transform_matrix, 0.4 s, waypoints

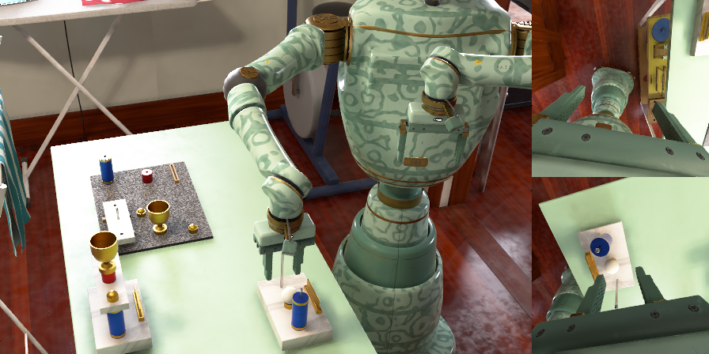R 582 -319 149, -1 -1 -100, 34 -94 1, 49. L 349 -15 282, 0 0 -100, 0 -100 0, 110. Base. Camera 1662 -314 1139, -82 -3 -58, -5 100 1
right matrix: 0.940 0.342 -0.011 0.582 0.342 -0.940 -0.011 -0.319 -0.014 0.007 -1.000 0.149; gripper: 0.049
left matrix: 1.000 0.001 -0.001 0.349 0.001 -1.000 -0.001 -0.015 -0.001 0.001 -1.000 0.282; gripper: 0.110
base: 0.000 0.000 0.000

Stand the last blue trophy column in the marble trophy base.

right matrix: 0.940 0.341 -0.020 0.470 0.341 -0.940 -0.008 -0.432 -0.021 0.001 -1.000 0.165
left matrix: 1.000 0.001 0.000 0.349 0.001 -1.000 0.000 -0.016 0.000 0.000 -1.000 0.282
